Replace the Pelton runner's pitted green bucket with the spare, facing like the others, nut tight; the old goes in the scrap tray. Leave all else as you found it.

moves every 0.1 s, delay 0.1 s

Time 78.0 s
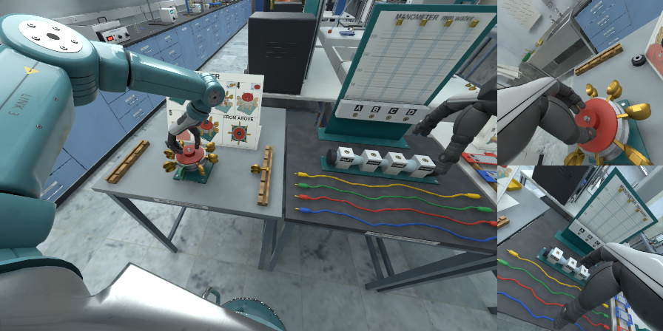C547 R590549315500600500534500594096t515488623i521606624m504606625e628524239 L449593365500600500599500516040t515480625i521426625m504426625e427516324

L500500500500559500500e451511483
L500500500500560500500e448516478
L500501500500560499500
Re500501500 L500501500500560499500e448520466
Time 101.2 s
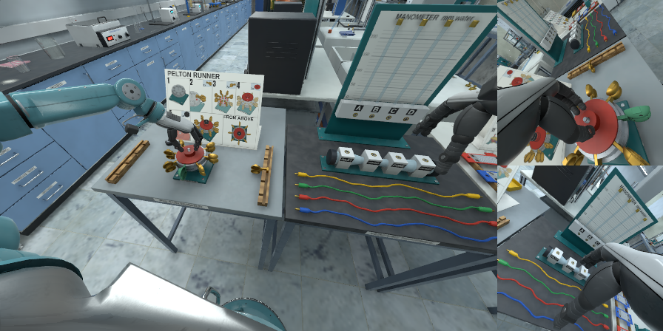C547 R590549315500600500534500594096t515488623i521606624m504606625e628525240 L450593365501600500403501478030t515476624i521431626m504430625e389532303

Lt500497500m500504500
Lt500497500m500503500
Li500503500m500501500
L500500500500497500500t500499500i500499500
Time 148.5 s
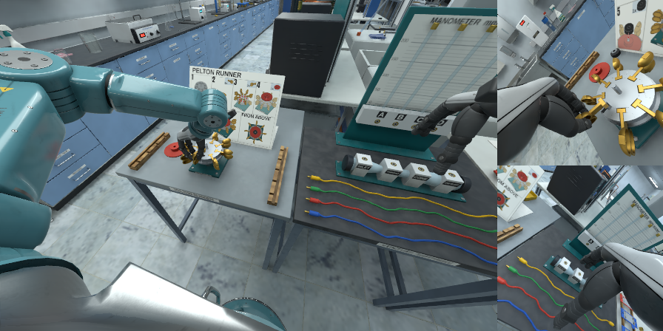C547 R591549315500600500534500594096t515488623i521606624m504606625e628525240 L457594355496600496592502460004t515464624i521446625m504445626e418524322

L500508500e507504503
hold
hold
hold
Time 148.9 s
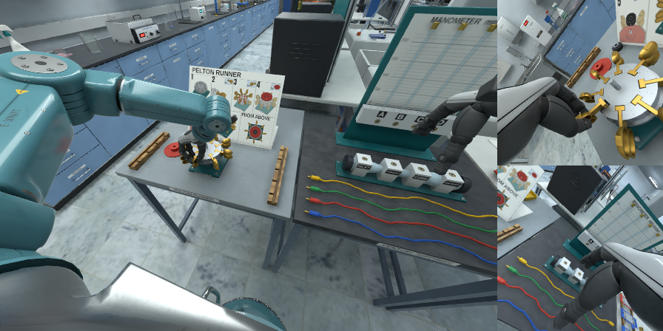C547 R590549315500600500534500594096t515488623i521606624m504606625e628525240 L457597355493600493592504461004t515464624i521446625m504445626e420526324

hold
L499500500501499496500
L498501500501498492500
L497502500502496489500
L497502500502495488500
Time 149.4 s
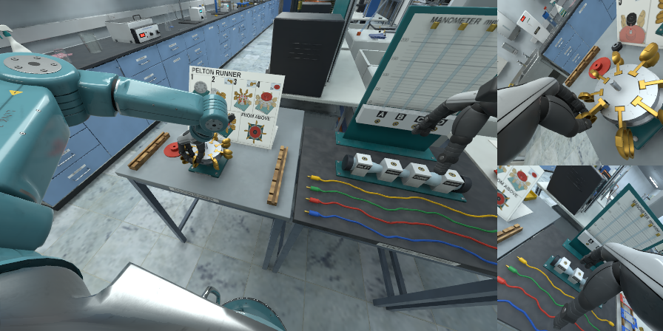C547 R590549315500600500534500594096t515488623i521606624m504606625e628525240 L457597355500600494593498463004t515464624i521446625m504445626e416526322

L498502500501496490500
L499502500501498494500
L500504500
L500505500500500499500
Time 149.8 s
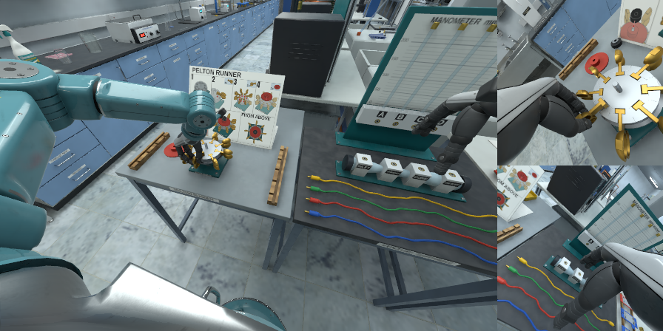C547 R590549315500600500534500594096t515488623i521606624m504606625e628525240 L457598355512599496594487467004t515464624i521446625m504445626e411527320

L500506500
L500506500
L500506500
L500505500
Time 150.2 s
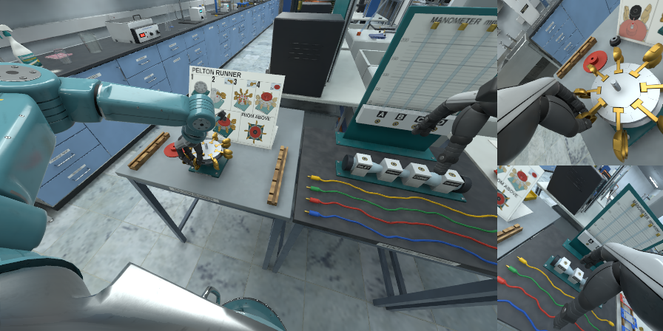C547 R590549315500600500534500594096t515488623i521606624m504606625e628525240 L457601355513599496594487467004t515464624i521446625m504445626e411529320

L500505500
L500505500
hold
L500501500
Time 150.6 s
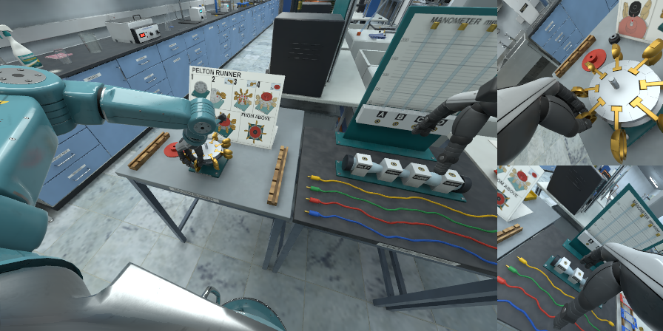C547 R590549315500600500534500594096t515488623i521606624m504606625e628525240 L457603355513599496594487467004t515464624i521446625m504445626e411529320

hold
hold
L500500500499499501500
L500500500496498502500
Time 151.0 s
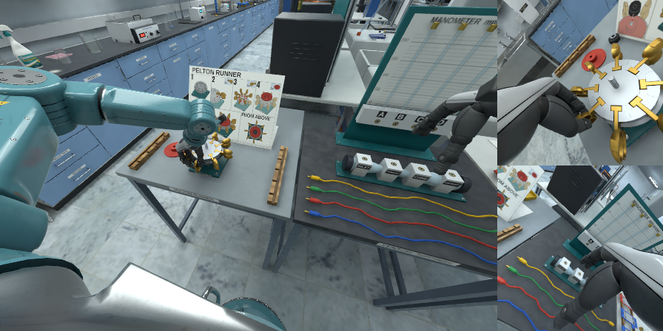C547 R590549315500600500534500594096t515488623i521606624m504606625e628525240 L457603355513599496594487467004t515464624i521446625m504445626e411529320

L500501501493497502500i499508497m501508496
L501501501491497503500
L500500501491497503500
L500500501492497503500
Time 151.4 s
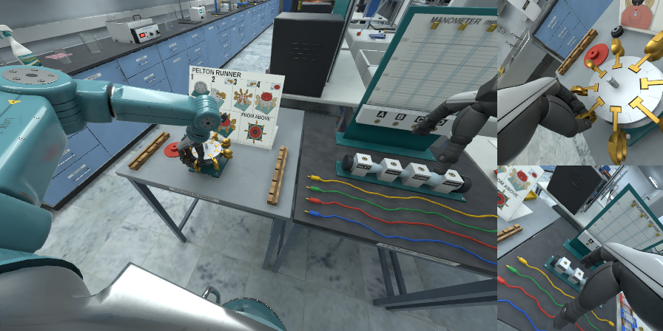C547 R590549315500600500534500594096t515488623i521606624m504606625e628525240 L457603355509599487595487472004t515464624i520446625m504445626e415530322

L500500500495498501500
L500501499498499501500
L500501499
hold
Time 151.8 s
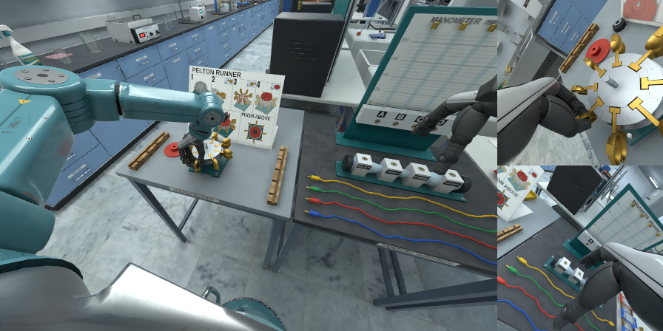C547 R590549315500600500534500594096t515488623i521606624m504606625e628525240 L457603355508598481596488476004t515464624i520446625m504445626e418530323

hold
Lt501492498i500504499m500504498
Lt499500500i500501500m500501500
Lt500501500i500499500m500499500
Lt500502500i500498500m500498500
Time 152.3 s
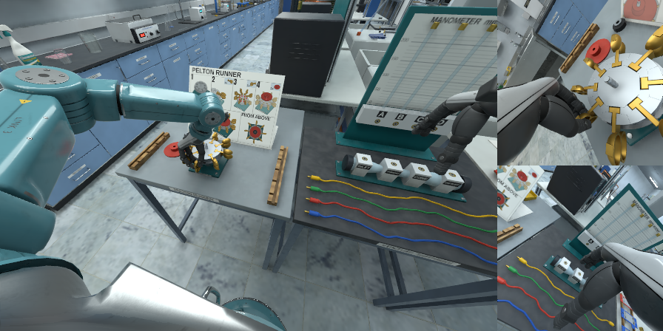C547 R590549315500600500534500594096t515488623i521606624m504606625e628525239 L457603355508598481596488476005t515465624i521446625m504444626e418530323

Lt500502500i500497500m500498500
Lt500502500i500497500m500497500
Lt500508500i500489500m500490499
Lt501508500i500488500m500489499
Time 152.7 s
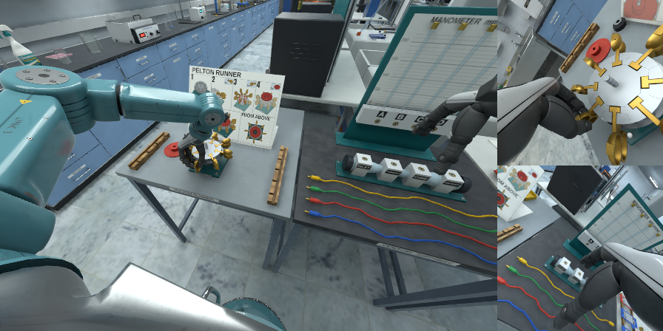C547 R590549315500600500534500594096t515488623i521606624m504606625e628525240 L457603355508598481596488476010t514468624i521443625m504442626e418530323

Lt501505500i500491500m500492499
hold
hold
hold
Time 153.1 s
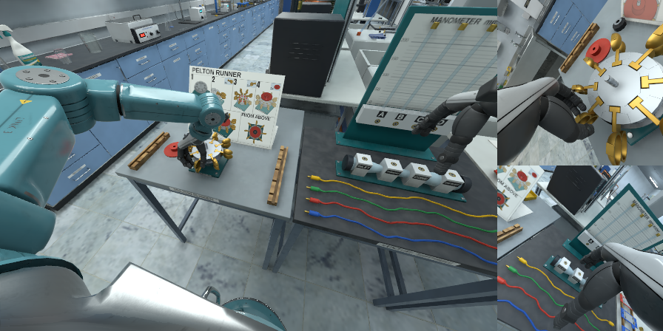C547 R590549315500600500534500594096t515488623i521606624m504606625e628525240 L457603355508598481596488476028t515474624i521431625m504431625e418530323

L500496500502500500500
L500489500505499502500e499491499
L499481500509500504500t500501500
L498474501513502506500
L493477507512507505500t500502500i500498500m500498500
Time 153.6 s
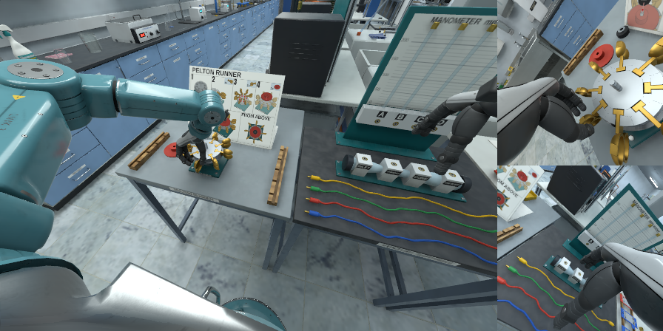C547 R590549315500600500534500594096t515488623i521606624m504606625e628525239 L456599355505599488597492475028t515474624i521431625m504431625e417527323

L487486515507513503500t500502500
L482496521503517501500t500503500i500497500m500497500
L480499523501519500500
L480500524500519500500t500503500i500497500m500497500
